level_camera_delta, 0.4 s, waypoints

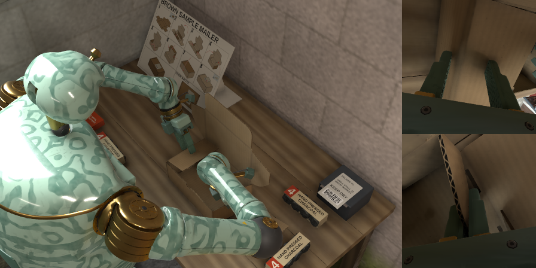R 58 1265 854, 30 95 11, 34 0 -94, 3. L -86 1183 1008, 31 89 -34, 54 -46 -71, 42. Base. Camera 1283, -3 74 67, 100 4 0

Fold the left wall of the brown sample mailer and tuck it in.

R500510500500500500501 L500520502503500500499 B500500500
